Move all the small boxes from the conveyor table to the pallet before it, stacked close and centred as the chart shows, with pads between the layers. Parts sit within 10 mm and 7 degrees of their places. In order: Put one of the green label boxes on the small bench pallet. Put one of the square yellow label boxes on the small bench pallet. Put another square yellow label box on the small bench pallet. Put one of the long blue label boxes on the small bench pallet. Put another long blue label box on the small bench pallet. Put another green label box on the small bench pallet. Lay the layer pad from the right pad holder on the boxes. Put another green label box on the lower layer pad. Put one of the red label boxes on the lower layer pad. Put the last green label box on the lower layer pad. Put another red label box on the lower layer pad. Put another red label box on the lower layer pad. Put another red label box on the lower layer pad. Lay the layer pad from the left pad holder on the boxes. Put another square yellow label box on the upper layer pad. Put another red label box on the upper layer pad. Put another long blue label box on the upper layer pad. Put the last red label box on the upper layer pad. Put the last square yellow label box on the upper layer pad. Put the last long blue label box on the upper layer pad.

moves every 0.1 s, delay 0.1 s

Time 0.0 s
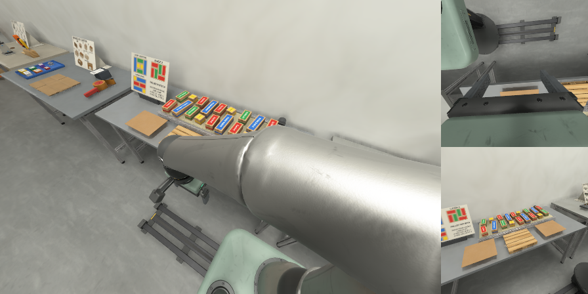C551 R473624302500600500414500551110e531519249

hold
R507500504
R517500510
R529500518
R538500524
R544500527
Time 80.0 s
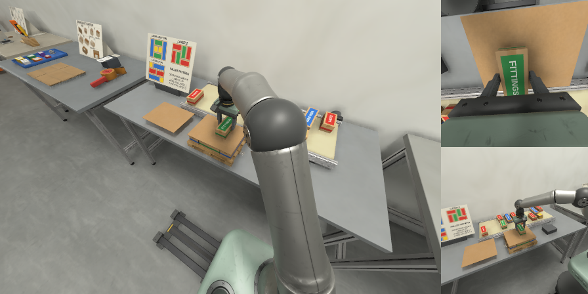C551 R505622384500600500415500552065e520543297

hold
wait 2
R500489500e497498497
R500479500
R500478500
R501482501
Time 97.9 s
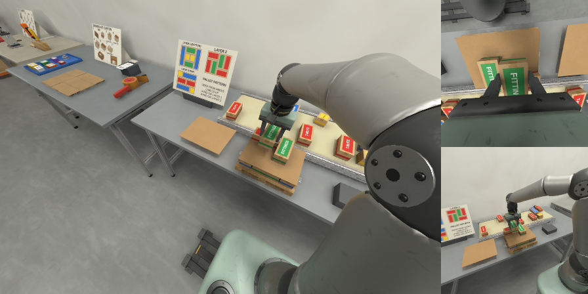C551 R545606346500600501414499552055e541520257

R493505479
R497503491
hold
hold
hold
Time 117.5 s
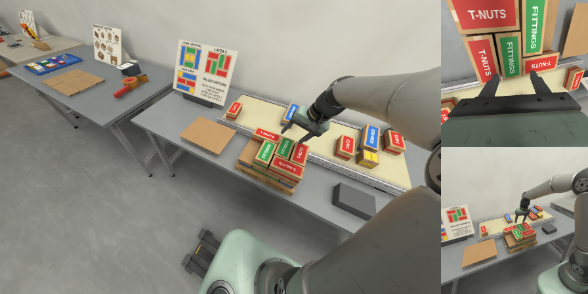C551 R565609358483596521415475547068e551522264

R469501542504500493500
R469502542504500493500
R469503542504499493500e486511527
R469504541504499493500
R468506541504500494500
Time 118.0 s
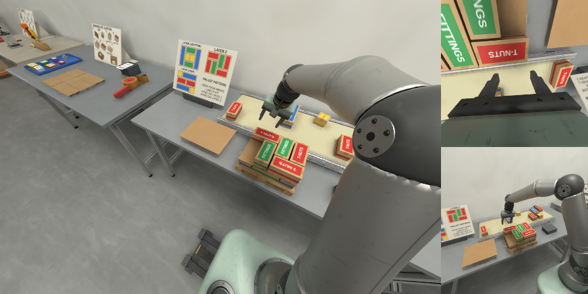C551 R548610382496596527412484545068e545528279

R469508541504500494500
R470510541504499493500
R470510541504499493500
R470510541504500493500
R469510541504500493500
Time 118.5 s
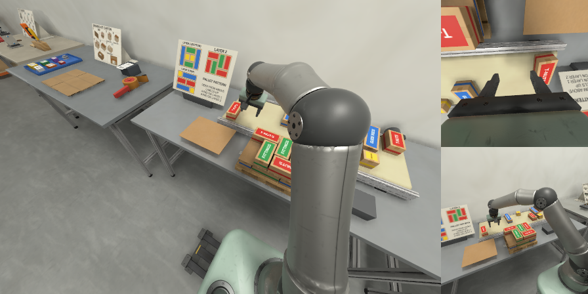C551 R531615405508594533410493544068e534540298

R470509541504500493500
R472509538504500494500
R478507529503499495500
R486504519502499497500
R494502509
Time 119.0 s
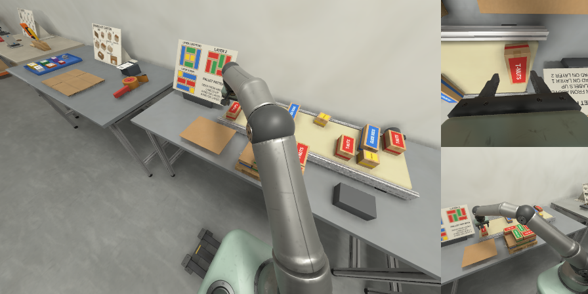C551 R517619423517591538410500543068e524557312

R498501503501500499500
hold
R500500500500500500500
R501500500
hold
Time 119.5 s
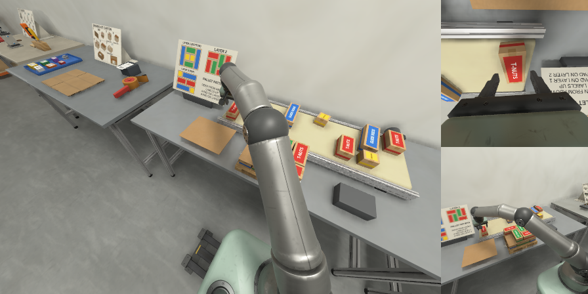C551 R517619424518591538410500543068e523558313

R500501501
R501506503
R502512505
R503516507
R504517507
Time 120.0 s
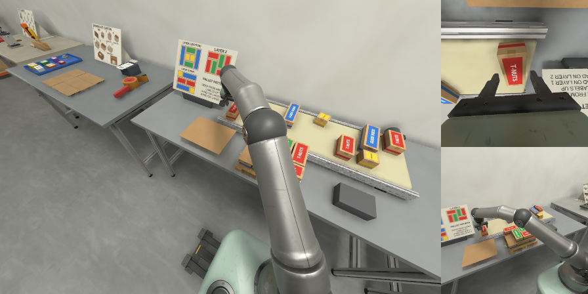C551 R518624426518591538410500543068e523561315

R503515506
R502510505
R501506502
R501502501
R500499500
